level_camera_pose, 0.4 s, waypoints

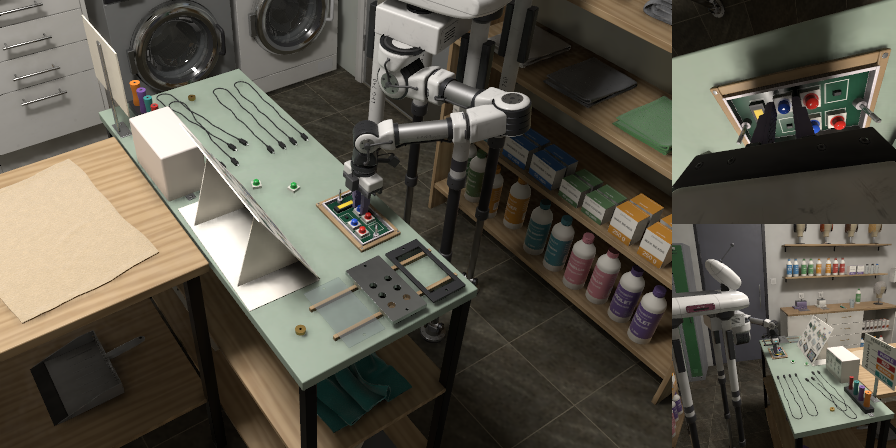R 84 1261 1448, -3 100 -1, 57 1 -82, 23. Base. Camera 1287, 1 68 74, 100 -2 0
R521815612497600499557501418023 B500500500

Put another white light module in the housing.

R521810612497600499557501418023
